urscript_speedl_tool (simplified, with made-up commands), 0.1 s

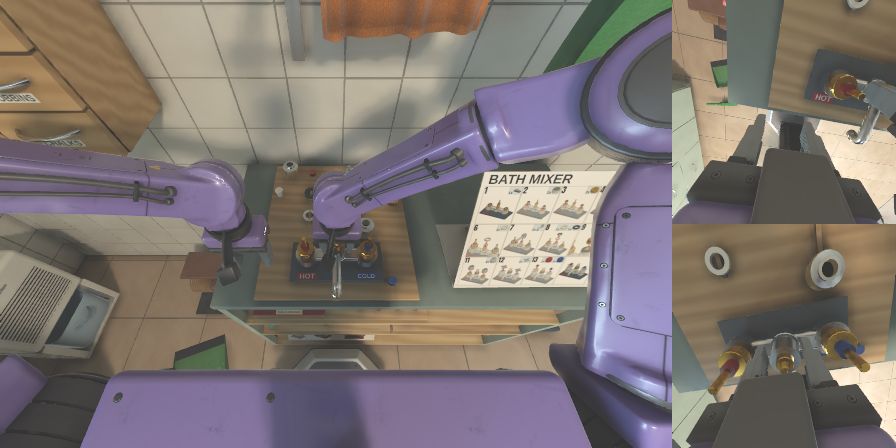R 2 530 278, 0 99 11, 100 0 -1, 49. L -167 466 215, 0 100 -1, 100 0 2, 51. Base. Head 0 57. Camera 629, 0 84 54, 100 0 0

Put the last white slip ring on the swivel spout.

right: speedl(in_tool([0.121, -0.068, -0.043, 0.00, -0.09, -0.01]), a=5)
right: rq_move(124)
left: speedl(in_tool([0.002, -0.037, 0.000, 0.00, 0.00, 0.00]), a=5)
left: rq_move(116)
set_base([0.000, 0.000, 0.00])
set_head([0.00, 0.00])
